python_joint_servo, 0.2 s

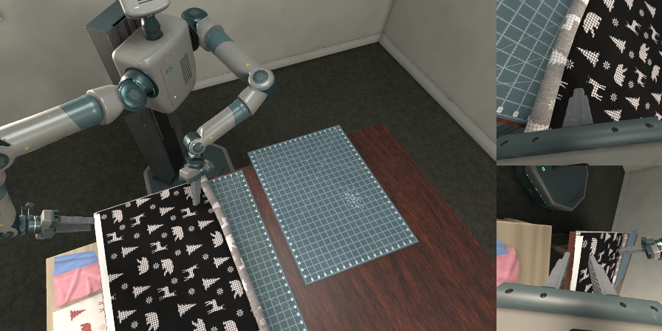R joints 38 116 -137 91 25 71 -86, 24 -619 28, 56 56 -62, 44 43 79, 42. L joints 85 -20 -107 99 60 -58 120, 351 -353 21, 12 -44 -89, -20 -89 42, 0. Torso joints 627. Camera 822 -802 1177, -25 50 -83, 91 42 -2
right.servo_j([0.670, 2.018, -2.385, 1.588, 0.444, 1.240, -1.496])
right.gripper.move(0.042)
left.servo_j([1.480, -0.358, -1.863, 1.720, 1.048, -1.014, 2.092])
left.gripper.move(0.000)
torso.move(0.627)

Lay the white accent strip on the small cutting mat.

right.servo_j([0.689, 2.002, -2.409, 1.580, 0.453, 1.235, -1.506])
left.servo_j([1.475, -0.361, -1.870, 1.713, 1.050, -1.014, 2.089])
